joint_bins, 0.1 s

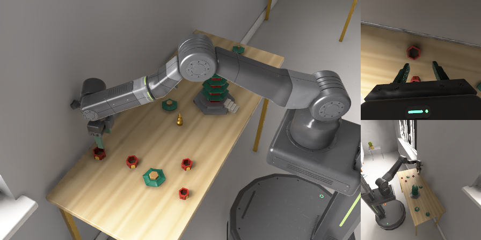R joints -31 74 37 0 69 16, 711 308 781, -1 -1 -100, 25 -97 1, 61. Torso joints 441. Base. Camera 59 966 1852, 31 -60 -74, -89 -47 0

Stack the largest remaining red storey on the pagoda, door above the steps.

127 134 118 128 132 130 140 128 128 128 128
